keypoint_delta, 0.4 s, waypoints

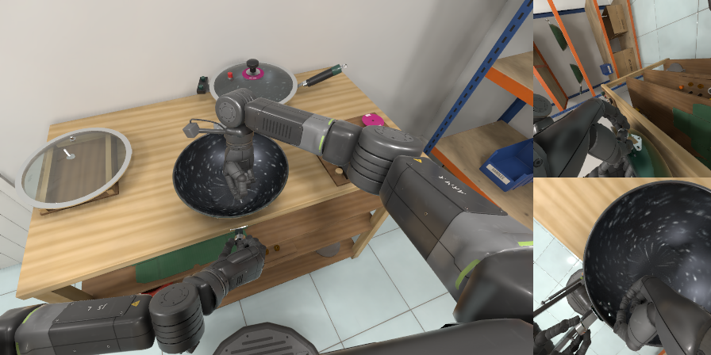R -61 539 345, 26 57 -78, -34 81 48, 0, tips 18 36 106, 19 54 107, 7 44 68, -10 41 61, -22 40 55. L -57 552 243, -14 46 88, -97 -22 -4, 18, tips 16 -28 124, 24 -59 125, 7 -63 125, -10 -43 56, -22 -42 51. Base. Head -10 52. Camera 630, 0 79 61, 100 0 0

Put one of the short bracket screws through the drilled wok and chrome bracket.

R488524490500501501500501501t500502499i500499499m500500500r500500500l500500500 L500500500515503501485497499t501475492i498508497m499516492r500500500l500500500 B500500500
